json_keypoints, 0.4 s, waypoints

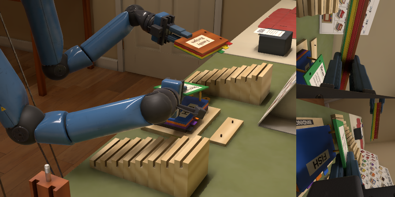R 558 70 942, 12 96 -24, 7 23 97, 8. L 538 312 1013, 87 -46 -18, 17 -7 98, 19. Base. Camera 711 -1056 1476, -19 88 -44, 98 21 -1
{"right": {"points": [543.0, -45.3, 970.5, 556.7, 67.1, 928.3, 558.8, 73.5, 955.5]}, "left": {"points": [433.9, 366.7, 1035.3, 541.6, 310.3, 1032.4, 535.0, 313.2, 994.0]}, "base": [0.0, 0.0, 0.000]}

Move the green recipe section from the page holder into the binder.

{"right": {"points": [543.7, -44.7, 967.3, 558.0, 68.8, 929.7, 559.5, 73.3, 949.1]}, "left": {"points": [433.1, 366.3, 1035.5, 539.2, 310.5, 1024.2, 535.9, 312.0, 1004.0]}}
